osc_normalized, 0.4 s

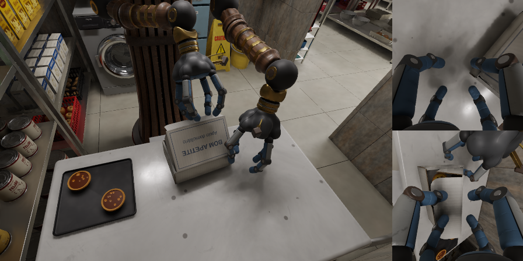R 610 48 177, 65 9 -76, 63 -63 46, 65, tips 0 -42 179, 43 0 179, 0 42 179, -42 0 179. L 732 170 55, 31 -28 -91, 0 -95 30, 80, tips 0 50 178, 49 0 178, 0 -49 178, -50 0 179. Base. Camera 1018 -98 595, -62 20 -76, 25 97 4

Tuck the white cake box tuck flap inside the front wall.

[0.063, 0.010, -0.187, -0.014, 0.122, -0.001, 0.32, 0.000, 0.000, 0.000, 0.000, 0.000, 0.000, 0.000, 0.000, 0.000, 0.000, 0.000, 0.000, -0.005, 0.000, -0.001, 0.000, 0.000, 0.000, 0.18, 0.000, 0.000, 0.000, 0.000, 0.000, 0.000, 0.000, 0.000, 0.000, 0.000, 0.000, 0.000, 0.000, 0.000, 0.000]
